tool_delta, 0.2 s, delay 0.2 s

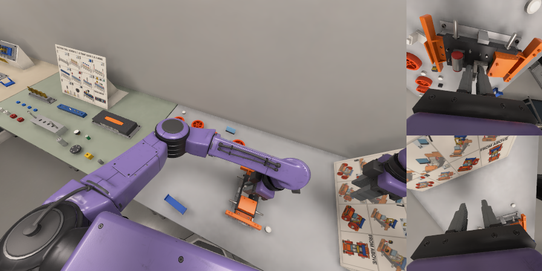R 462 460 157, 0 100 0, -57 0 -82, 34. L 169 579 203, -32 94 14, -41 -1 -91, 15. Base. Camera 1522, 0 79 62, 100 0 0

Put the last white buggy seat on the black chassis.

R500500500 L485491456494503481500 B500500500
